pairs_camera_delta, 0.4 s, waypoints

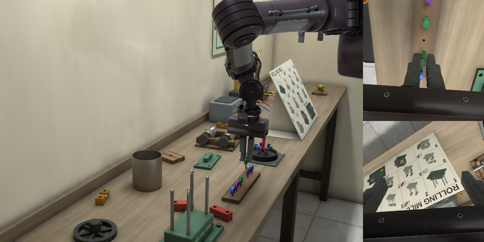R 496 -316 1626, -1 96 28, -79 17 -59, 110. L 194 107 1272, -1 96 29, -91 -13 40, 8. Base. Camera 554, 1 -96 -28

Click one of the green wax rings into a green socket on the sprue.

R: position x=+0 y=+0 z=+1 rotation rx=-0.1 ry=+0.0 rz=+0.0 | L: position x=+36 y=-63 z=+47 rotation rx=+0.0 ry=+0.4 rz=+0.1 grip=-8 | base forward=+0 left=+0 turn_left=+0.0
